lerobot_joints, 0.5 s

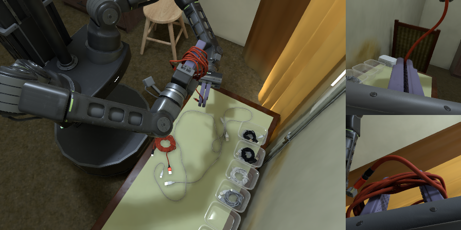R joints 8 37 22 97 75 69 -28, 517 121 508, -6 99 13, 18 -12 98, 48. L joints 65 67 52 97 29 52 50, 561 113 259, 29 -96 1, -96 -29 0, 3. Torso joints 370. Camera 719 -361 1045, -25 41 -87, 86 52 0
{"right_j1.pos": 7.8, "right_j2.pos": 36.8, "right_j3.pos": 21.9, "right_j4.pos": 97.5, "right_j5.pos": 74.9, "right_j6.pos": 68.7, "right_j7.pos": -28.2, "right_grip.pos": 44, "left_j1.pos": 64.6, "left_j2.pos": 67.0, "left_j3.pos": 51.8, "left_j4.pos": 96.8, "left_j5.pos": 28.8, "left_j6.pos": 52.3, "left_j7.pos": 50.0, "left_grip.pos": 3, "t1.pos": 370.2}

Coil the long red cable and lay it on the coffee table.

{"right_j1.pos": 7.8, "right_j2.pos": 36.8, "right_j3.pos": 21.9, "right_j4.pos": 97.5, "right_j5.pos": 74.9, "right_j6.pos": 68.7, "right_j7.pos": -28.2, "right_grip.pos": 44, "left_j1.pos": 63.8, "left_j2.pos": 68.2, "left_j3.pos": 51.3, "left_j4.pos": 96.8, "left_j5.pos": 28.8, "left_j6.pos": 50.8, "left_j7.pos": 49.1, "left_grip.pos": 1, "t1.pos": 370.3}
